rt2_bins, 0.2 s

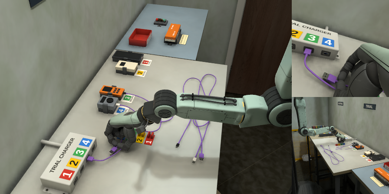R 541 203 854, 10 25 -96, 99 -13 7, 0, tips 22 47 129, 26 63 131, 8 54 77, -13 51 69. Base. Camera 138 764 1620, 36 -69 -62, -88 -47 1

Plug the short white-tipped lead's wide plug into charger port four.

0 124 132 129 131 128 96 255 128 130 127 128 126 127 128 128 127 128 128 127 128 128 128
